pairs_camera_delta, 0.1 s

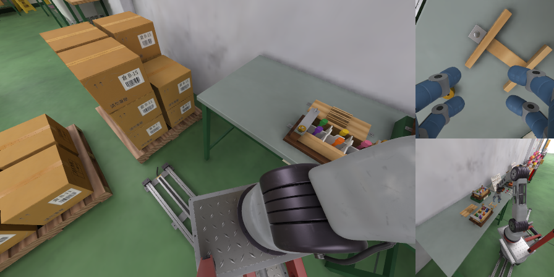R 713 190 380, 12 56 82, 11 -83 55, 49, tips 18 -32 146, 18 32 146, -18 32 146, -18 -32 147. Base. Camera 519, 0 -56 -83

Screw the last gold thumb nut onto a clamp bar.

position x=+39 y=+38 z=-6 rotation rx=+0.1 ry=-11.4 rz=-17.0 grip=+1 thumb thumb_x=+0 thumb_y=+0 thumb_z=+0 index index_x=+0 index_y=+0 index_z=+0 middle middle_x=+0 middle_y=+0 middle_z=+0
